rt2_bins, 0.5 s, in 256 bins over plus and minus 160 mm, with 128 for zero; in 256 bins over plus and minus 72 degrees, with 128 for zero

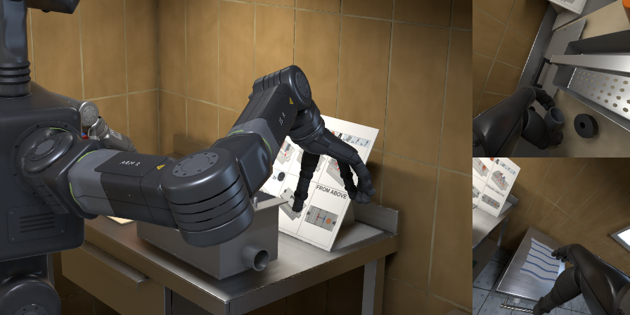R 427 -332 275, 0 0 -100, 100 0 0, 96, tips 15 -12 123, 21 106 124, 4 106 125, -13 107 122, -28 104 102. L 440 671 35, 7 33 -94, -98 21 0, 51, tips 14 -14 124, 23 -80 125, 6 -80 125, -10 -40 66, -21 -39 59. Base. Camera -317 -1337 723, 47 83 -29, 87 -49 1

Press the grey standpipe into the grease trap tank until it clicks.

0 128 128 128 128 128 128 0 128 128 128 128 128 128 128 128 128 128 128 128 128 128 128 128 128 126 128 128 128 161 129 119 127 128 135 128 128 135 127 128 128 127 128 128 128 128 128 128
